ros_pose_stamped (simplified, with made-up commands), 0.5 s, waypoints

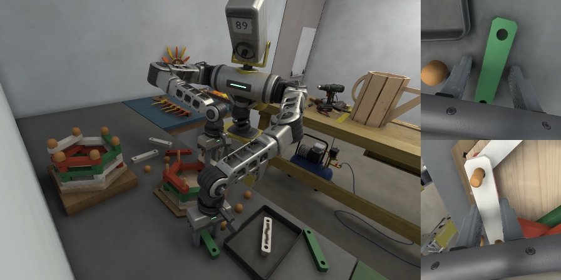R 371 45 91, 0 0 -100, 97 -24 0, 24. L 604 184 14, 1 0 -100, 87 -49 1, 50. Base. Camera 956 367 553, -76 -43 -48, -53 84 9
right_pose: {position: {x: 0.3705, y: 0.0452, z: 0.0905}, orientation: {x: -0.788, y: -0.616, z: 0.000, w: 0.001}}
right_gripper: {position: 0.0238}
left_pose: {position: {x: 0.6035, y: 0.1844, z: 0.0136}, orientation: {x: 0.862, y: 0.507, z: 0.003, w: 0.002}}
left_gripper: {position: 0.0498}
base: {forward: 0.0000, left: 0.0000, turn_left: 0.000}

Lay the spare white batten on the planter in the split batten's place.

right_pose: {position: {x: 0.3706, y: 0.0452, z: 0.0693}, orientation: {x: -0.785, y: -0.620, z: 0.000, w: 0.001}}
right_gripper: {position: 0.0000}
left_pose: {position: {x: 0.6035, y: 0.1846, z: 0.0136}, orientation: {x: 0.862, y: 0.508, z: 0.003, w: 0.002}}
base: {forward: -0.0005, left: 0.0000, turn_left: 0.000}
